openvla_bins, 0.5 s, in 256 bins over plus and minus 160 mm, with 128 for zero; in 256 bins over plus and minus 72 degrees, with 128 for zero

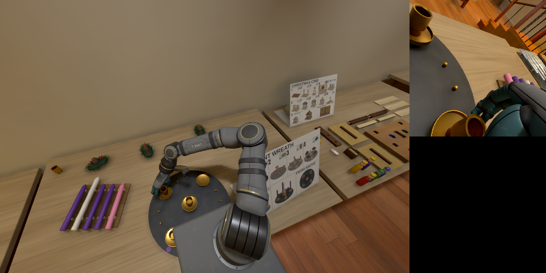R -190 245 725, 0 66 75, -70 54 -47, 39, tips 13 13 104, 17 64 105, 3 64 105. Base. Head -22 48. Camera 765, 0 -67 -74

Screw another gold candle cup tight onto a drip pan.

128 128 128 128 57 50 121 127 129 128 128 128 128 128 128 128 128 128 128 128 128
